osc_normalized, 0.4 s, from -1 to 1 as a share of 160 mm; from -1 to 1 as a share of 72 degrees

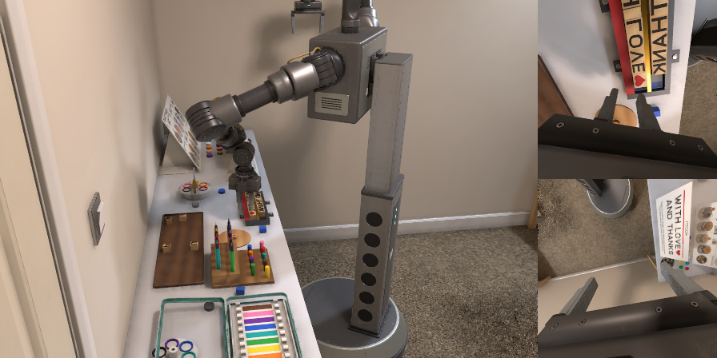R 342 -352 1389, 0 0 -100, 84 54 0, 110. L 319 297 848, -1 2 -100, -98 -18 0, 33. Base. Camera -449 1698 1706, 39 -82 -42, -90 -43 -1

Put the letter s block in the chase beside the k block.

[0.000, 0.000, 0.000, 0.000, 0.000, 0.000, -1.00, 0.221, 0.108, 0.023, 0.010, 0.007, 0.594, 0.41, 0.000, 0.000, 0.000]
